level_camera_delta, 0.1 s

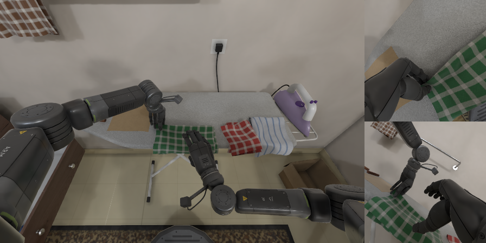R 22 524 333, -29 60 74, -21 -80 57, 81, tips 15 -1 125, 21 94 126, 4 95 125, -13 96 121, -27 93 108. L -100 582 477, -3 93 -37, -5 -37 -93, 0, tips 15 -39 124, 22 -53 126, 4 -54 125, -12 -47 122, -28 -51 109. Base. Head 0 49. Camera 1484, 0 75 66, 100 0 0

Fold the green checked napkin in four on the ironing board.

R470520489514496505499t500500500i500500500m500500500r500500500l499503499 L500500500500500500501t501494498i498506498m501502499r500500500l500499501 B500500500 E500500
